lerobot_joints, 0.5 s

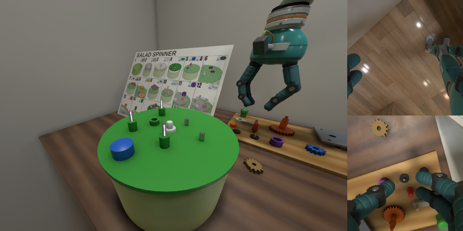R joints 105 84 -97 114 103 -74 27, 415 -296 129, 0 1 -100, 93 37 0, 25, tips 0 -22 145, 12 21 146, -12 21 147. L joints 90 128 -55 127 -56 101 -63, 233 419 302, 1 0 -100, -1 -100 0, 112, tips 0 65 146, 12 -64 147, -12 -64 147. Torso joints 478. Base. Head -14 24. Camera 198 -22 216, 89 -22 -41, -24 -97 0
{"right_j1.pos": 104.5, "right_j2.pos": 83.5, "right_j3.pos": -96.8, "right_j4.pos": 114.1, "right_j5.pos": 102.9, "right_j6.pos": -74.3, "right_j7.pos": 26.9, "right_grip.pos": 20, "right_thumb_x.pos": 0.0, "right_thumb_y.pos": -21.6, "right_thumb_z.pos": 145.1, "right_index_x.pos": 11.5, "right_index_y.pos": 21.2, "right_index_z.pos": 146.2, "right_middle_x.pos": -11.5, "right_middle_y.pos": 20.6, "right_middle_z.pos": 147.1, "left_j1.pos": 90.2, "left_j2.pos": 127.6, "left_j3.pos": -55.5, "left_j4.pos": 126.6, "left_j5.pos": -55.8, "left_j6.pos": 100.8, "left_j7.pos": -63.3, "left_grip.pos": 89, "left_thumb_x.pos": 0.0, "left_thumb_y.pos": 65.5, "left_thumb_z.pos": 145.8, "left_index_x.pos": 11.5, "left_index_y.pos": -63.9, "left_index_z.pos": 146.9, "left_middle_x.pos": -11.5, "left_middle_y.pos": -64.1, "left_middle_z.pos": 146.8, "t1.pos": 478.0, "forward.pos": 0.0, "left.pos": 0.0, "turn_left.pos": 0.0, "pan.pos": -14.0, "tilt.pos": 24.1}

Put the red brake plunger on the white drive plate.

{"right_j1.pos": 97.6, "right_j2.pos": 83.7, "right_j3.pos": -99.1, "right_j4.pos": 103.6, "right_j5.pos": 101.0, "right_j6.pos": -68.9, "right_j7.pos": 16.1, "right_grip.pos": 20, "right_thumb_x.pos": 0.0, "right_thumb_y.pos": -21.9, "right_thumb_z.pos": 145.2, "right_index_x.pos": 11.5, "right_index_y.pos": 21.3, "right_index_z.pos": 146.2, "right_middle_x.pos": -11.5, "right_middle_y.pos": 20.5, "right_middle_z.pos": 147.1, "left_j1.pos": 90.2, "left_j2.pos": 127.8, "left_j3.pos": -55.5, "left_j4.pos": 126.6, "left_j5.pos": -55.8, "left_j6.pos": 100.9, "left_j7.pos": -63.4, "left_grip.pos": 89, "left_thumb_x.pos": 0.0, "left_thumb_y.pos": 66.4, "left_thumb_z.pos": 146.0, "left_index_x.pos": 11.5, "left_index_y.pos": -64.3, "left_index_z.pos": 147.1, "left_middle_x.pos": -11.5, "left_middle_y.pos": -64.5, "left_middle_z.pos": 146.9, "t1.pos": 477.6, "forward.pos": -0.1, "left.pos": 0.1, "turn_left.pos": 0.0, "pan.pos": -14.0, "tilt.pos": 24.1}
